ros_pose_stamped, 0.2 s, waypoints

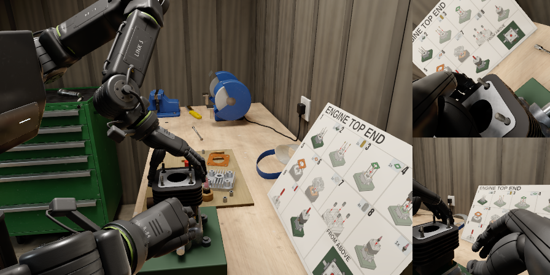R 482 -99 175, -18 76 -63, 79 49 36, 11, tips 13 27 105, 18 51 105, 3 51 105, -10 52 102, -23 53 92. L 456 41 165, 0 0 -100, -96 -26 1, 81, tips 13 9 103, 18 -96 99, 4 -96 102, -11 -96 99, -24 -90 84. Base. Camera 625 -479 462, -18 92 -35, 98 18 -4
right_pose: {position: {x: 0.4821, y: -0.0990, z: 0.1746}, orientation: {x: -0.373, y: -0.821, z: -0.342, w: 0.265}}
right_gripper: {position: 0.0108}
right_thumb: {thumb_x: 0.0127, thumb_y: 0.0274, thumb_z: 0.1045}
right_index: {index_x: 0.0176, index_y: 0.0509, index_z: 0.1054}
right_middle: {middle_x: 0.0034, middle_y: 0.0508, middle_z: 0.1051}
right_ring: {ring_x: -0.0104, ring_y: 0.0515, ring_z: 0.1024}
right_little: {little_x: -0.0232, little_y: 0.0531, little_z: 0.0916}
left_pose: {position: {x: 0.4555, y: 0.0411, z: 0.1655}, orientation: {x: 0.795, y: -0.607, z: -0.002, w: 0.002}}
left_gripper: {position: 0.0806}
left_thumb: {thumb_x: 0.0128, thumb_y: 0.0089, thumb_z: 0.1030}
left_index: {index_x: 0.0179, index_y: -0.0961, index_z: 0.0993}
left_middle: {middle_x: 0.0036, middle_y: -0.0960, middle_z: 0.1020}
left_ring: {ring_x: -0.0108, ring_y: -0.0961, ring_z: 0.0987}
left_little: {little_x: -0.0239, little_y: -0.0895, little_z: 0.0845}
base: {forward: 0.0000, left: 0.0000, turn_left: 0.000}

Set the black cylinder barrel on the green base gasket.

right_pose: {position: {x: 0.4815, y: -0.0990, z: 0.1749}, orientation: {x: -0.373, y: -0.821, z: -0.342, w: 0.265}}
right_index: {index_x: 0.0176, index_y: 0.0515, index_z: 0.1058}
right_middle: {middle_x: 0.0034, middle_y: 0.0509, middle_z: 0.1052}
right_ring: {ring_x: -0.0105, ring_y: 0.0514, ring_z: 0.1024}
right_little: {little_x: -0.0231, little_y: 0.0536, little_z: 0.0917}
left_pose: {position: {x: 0.4551, y: 0.0416, z: 0.1619}, orientation: {x: 0.795, y: -0.607, z: -0.001, w: 0.001}}
left_gripper: {position: 0.0774}
left_thumb: {thumb_x: 0.0109, thumb_y: -0.0321, thumb_z: 0.1020}
left_index: {index_x: 0.0179, index_y: -0.0726, index_z: 0.1043}
left_middle: {middle_x: 0.0046, middle_y: -0.0760, middle_z: 0.1050}
left_ring: {ring_x: -0.0098, ring_y: -0.0841, ring_z: 0.1027}
left_little: {little_x: -0.0239, little_y: -0.0896, little_z: 0.0844}
base: {forward: -0.0001, left: 0.0000, turn_left: 0.000}
